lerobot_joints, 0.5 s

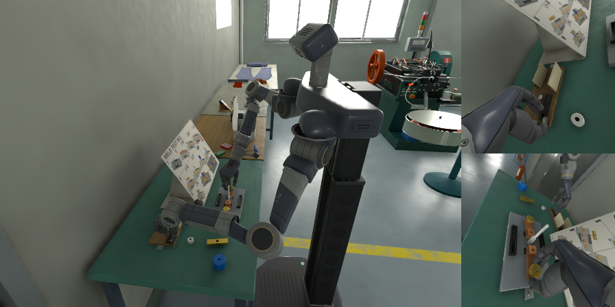R joints 59 86 -138 115 30 -16 40, 348 -146 43, 0 0 -100, 57 82 0, 26, tips 15 26 124, 24 66 126, 6 66 126, -10 40 66, -21 39 60. L joints 49 54 -79 71 74 -56 -38, 563 191 51, 0 0 -100, -64 77 0, 25, tips 15 -27 124, 24 -67 125, 6 -67 125, -10 -40 66, -21 -39 59. Torso joints 621. Base. Camera 279 915 805, 6 -88 -47, -100 -6 -2
{"right_j1.pos": 59.1, "right_j2.pos": 86.0, "right_j3.pos": -137.7, "right_j4.pos": 115.1, "right_j5.pos": 30.4, "right_j6.pos": -16.2, "right_j7.pos": 40.1, "right_grip.pos": 27, "right_thumb_x.pos": 15.3, "right_thumb_y.pos": 25.5, "right_thumb_z.pos": 124.3, "right_index_x.pos": 24.2, "right_index_y.pos": 66.1, "right_index_z.pos": 126.1, "right_middle_x.pos": 5.9, "right_middle_y.pos": 66.2, "right_middle_z.pos": 126.2, "right_ring_x.pos": -9.5, "right_ring_y.pos": 39.8, "right_ring_z.pos": 65.8, "right_little_x.pos": -21.1, "right_little_y.pos": 39.0, "right_little_z.pos": 59.8, "left_j1.pos": 49.2, "left_j2.pos": 53.6, "left_j3.pos": -79.1, "left_j4.pos": 71.4, "left_j5.pos": 73.8, "left_j6.pos": -56.1, "left_j7.pos": -37.7, "left_grip.pos": 26, "left_thumb_x.pos": 15.1, "left_thumb_y.pos": -26.9, "left_thumb_z.pos": 124.3, "left_index_x.pos": 23.6, "left_index_y.pos": -66.8, "left_index_z.pos": 125.4, "left_middle_x.pos": 6.5, "left_middle_y.pos": -67.0, "left_middle_z.pos": 125.0, "left_ring_x.pos": -10.0, "left_ring_y.pos": -39.9, "left_ring_z.pos": 66.0, "left_little_x.pos": -21.0, "left_little_y.pos": -39.1, "left_little_z.pos": 59.4, "t1.pos": 620.7, "forward.pos": 0.0, "left.pos": 0.0, "turn_left.pos": 0.0}

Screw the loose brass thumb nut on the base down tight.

{"right_j1.pos": 70.6, "right_j2.pos": 71.2, "right_j3.pos": -133.7, "right_j4.pos": 119.9, "right_j5.pos": 18.4, "right_j6.pos": -36.7, "right_j7.pos": 49.7, "right_grip.pos": 5, "right_thumb_x.pos": 18.4, "right_thumb_y.pos": 57.1, "right_thumb_z.pos": 112.5, "right_index_x.pos": 21.1, "right_index_y.pos": 47.4, "right_index_z.pos": 119.2, "right_middle_x.pos": 5.9, "right_middle_y.pos": 48.4, "right_middle_z.pos": 118.5, "right_ring_x.pos": -9.5, "right_ring_y.pos": 39.8, "right_ring_z.pos": 62.8, "right_little_x.pos": -21.2, "right_little_y.pos": 39.0, "right_little_z.pos": 57.8, "left_j1.pos": 49.2, "left_j2.pos": 53.4, "left_j3.pos": -79.2, "left_j4.pos": 71.3, "left_j5.pos": 73.7, "left_j6.pos": -55.9, "left_j7.pos": -37.9, "left_grip.pos": 26, "left_thumb_x.pos": 15.6, "left_thumb_y.pos": -26.9, "left_thumb_z.pos": 124.3, "left_index_x.pos": 23.3, "left_index_y.pos": -66.9, "left_index_z.pos": 125.4, "left_middle_x.pos": 6.1, "left_middle_y.pos": -66.6, "left_middle_z.pos": 125.1, "left_ring_x.pos": -10.0, "left_ring_y.pos": -40.1, "left_ring_z.pos": 65.5, "left_little_x.pos": -21.1, "left_little_y.pos": -39.2, "left_little_z.pos": 58.7, "t1.pos": 622.4, "forward.pos": 0.0, "left.pos": 0.0, "turn_left.pos": 0.0}
